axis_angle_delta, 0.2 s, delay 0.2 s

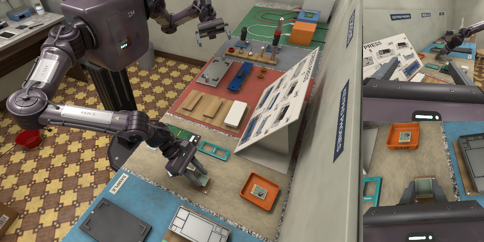R 646 -261 37, 72 9 -69, 11 -99 0, 36. L 427 195 267, 63 -78 -7, -77 -61 -18, 110. Base. Camera 844 -577 712, -43 53 -73, 81 58 -6

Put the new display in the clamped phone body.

right position: -5.4 4.1 1.9; gripper: 3.2
left position: 0.0 0.0 0.0; rotation: -0.07 -1.00 0.05 0.1
base: 0.0 0.0 0.0
